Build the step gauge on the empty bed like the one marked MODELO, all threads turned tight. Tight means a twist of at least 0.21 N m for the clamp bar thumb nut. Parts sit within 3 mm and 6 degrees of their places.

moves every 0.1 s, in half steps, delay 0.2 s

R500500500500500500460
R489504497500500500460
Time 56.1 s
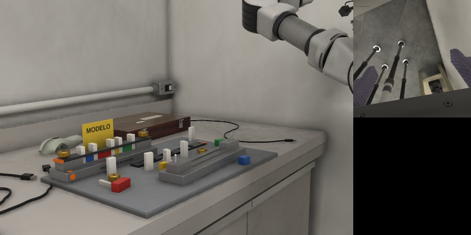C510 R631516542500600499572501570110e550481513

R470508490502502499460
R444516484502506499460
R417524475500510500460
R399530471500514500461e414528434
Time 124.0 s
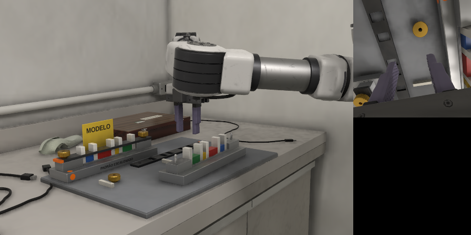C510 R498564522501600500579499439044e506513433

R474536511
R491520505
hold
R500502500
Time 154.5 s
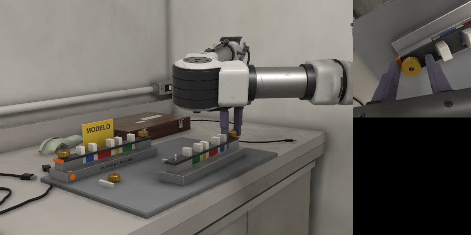C510 R532564520500600500439500421039e506517435

R500500500500382500500e501482497
R500500500502382499500
R500500500502382499500
R500498500502382499500e502484499
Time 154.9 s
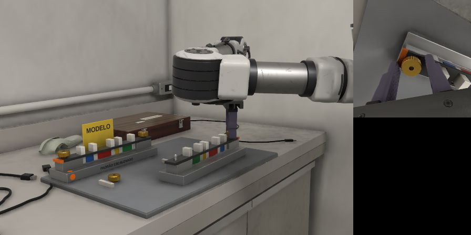C510 R532564520500600500523500403039e506514434

R500500500499382498500
R500500500501382497500e503480501
R501500502502382499500
R500500500500382500500e502480499
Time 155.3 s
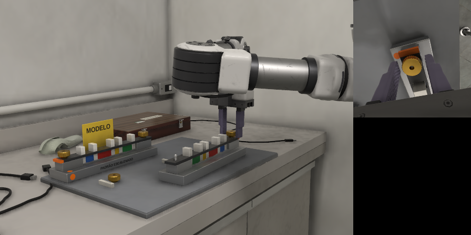C510 R532564520500600500590500456039e506510434

R500500500500382500500
R500500500502382499500e504480498
R500500500502382499500
R500500500501382497500e504476500
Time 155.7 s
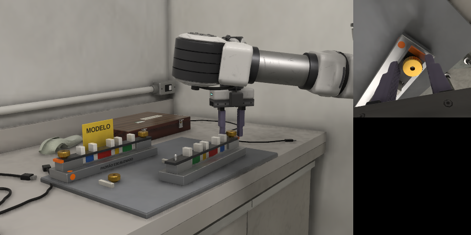C510 R532564520500600500590500543039e507506434

R500500500501382497500
R500500500502382499500e506472499
R500500500500382500500
R502500499500382500500
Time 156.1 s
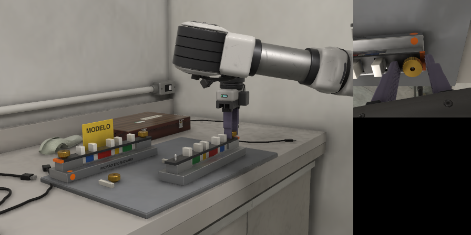C510 R532564520500600500524500597039e508501433

R503500501502390499461e506474499
R501500502502422499500
R500500500500458500500
R500500500500484500500
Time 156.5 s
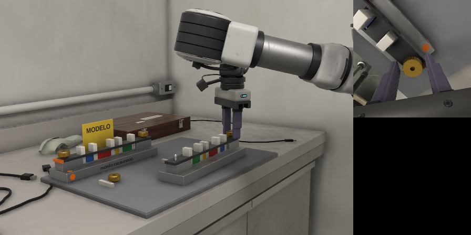C510 R532564520500600500444500583039e509496434

hold
hold
hold
hold
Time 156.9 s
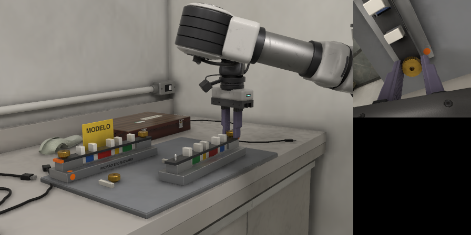C510 R532564520500600500435500576027e509495434

R500500500500546500500
R499500498500594500500e496522500
R499500498500612500500
R499500498498612501500e495522498
R500500500498612501500
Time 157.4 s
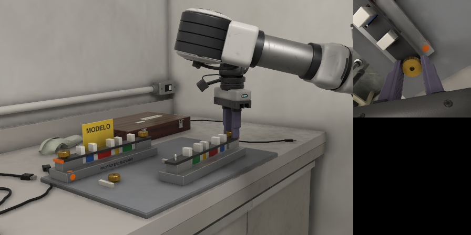C510 R532564520500600500474500597027e508499433

R500500500498612501500
R500500500498612501500e496520500
R497500499498612501500
R497500499499614503500e497516499
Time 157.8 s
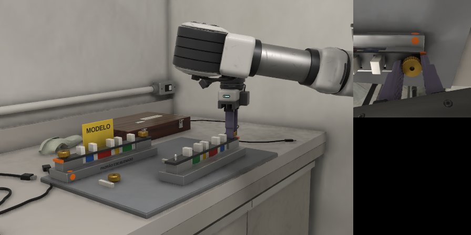C510 R532564520500600500555500583027e507505434

R498500501499614503500
R498500501499612503500e497512499
R500500500499612503500
R500500500499612503500
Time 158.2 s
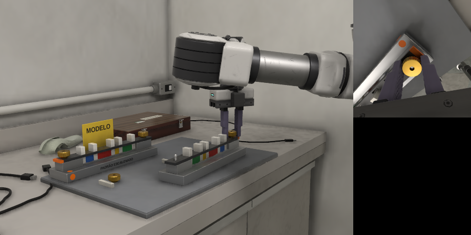C510 R532564520500600500599500513027e506509434

R500500500500612500500e499512503
R500500500500612500500
R500500500501614502500
R500500500501614502500e499514498
